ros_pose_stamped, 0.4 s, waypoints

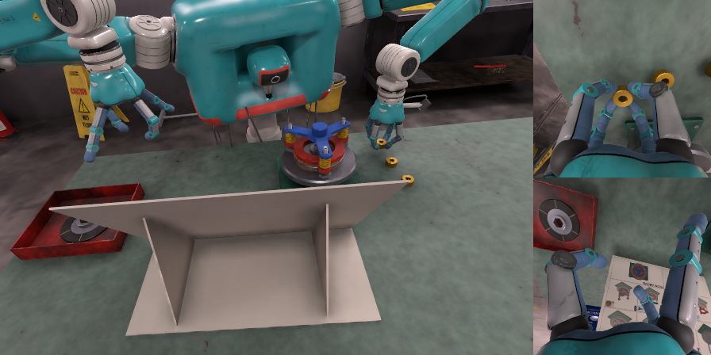R 326 -339 224, 0 0 -100, 75 66 0, 53, tips 0 -33 113, 92 0 112, 0 33 114, -96 0 108. L 326 233 33, -1 0 -100, 92 39 0, 23, tips 0 19 123, 18 0 123, 0 -17 123, -19 0 123. Base. Camera 854 -246 490, -74 21 -64, 34 94 -9
right_pose: {position: {x: 0.3263, y: -0.3393, z: 0.2245}, orientation: {x: -0.411, y: -0.912, z: 0.000, w: 0.002}}
right_gripper: {position: 0.0530}
right_thumb: {thumb_x: 0.0000, thumb_y: -0.0334, thumb_z: 0.1135}
right_index: {index_x: 0.0918, index_y: 0.0000, index_z: 0.1124}
right_middle: {middle_x: 0.0000, middle_y: 0.0330, middle_z: 0.1135}
right_ring: {ring_x: -0.0964, ring_y: 0.0000, ring_z: 0.1084}
left_pose: {position: {x: 0.3258, y: 0.2328, z: 0.0328}, orientation: {x: -0.554, y: -0.832, z: 0.001, w: 0.003}}
left_gripper: {position: 0.0233}
left_thumb: {thumb_x: 0.0000, thumb_y: 0.0193, thumb_z: 0.1229}
left_index: {index_x: 0.0179, index_y: 0.0000, index_z: 0.1231}
left_middle: {middle_x: 0.0000, middle_y: -0.0174, middle_z: 0.1229}
left_ring: {ring_x: -0.0187, ring_y: 0.0000, ring_z: 0.1227}
base: {forward: 0.0000, left: 0.0000, turn_left: 0.000}

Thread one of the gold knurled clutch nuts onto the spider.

right_pose: {position: {x: 0.3258, y: -0.3396, z: 0.2243}, orientation: {x: -0.411, y: -0.912, z: 0.000, w: 0.002}}
right_thumb: {thumb_x: 0.0000, thumb_y: -0.0335, thumb_z: 0.1135}
right_index: {index_x: 0.0951, index_y: 0.0000, index_z: 0.1092}
right_middle: {middle_x: 0.0000, middle_y: 0.0337, middle_z: 0.1134}
right_ring: {ring_x: -0.0957, ring_y: 0.0000, ring_z: 0.1086}
left_pose: {position: {x: 0.3277, y: 0.1935, z: 0.1218}, orientation: {x: -0.380, y: -0.925, z: 0.001, w: 0.003}}
left_gripper: {position: 0.0084}
left_thumb: {thumb_x: 0.0000, thumb_y: 0.0091, thumb_z: 0.1179}
left_index: {index_x: 0.0030, index_y: 0.0000, index_z: 0.1161}
left_middle: {middle_x: 0.0000, middle_y: -0.0026, middle_z: 0.1160}
left_ring: {ring_x: -0.0057, ring_y: 0.0000, ring_z: 0.1157}
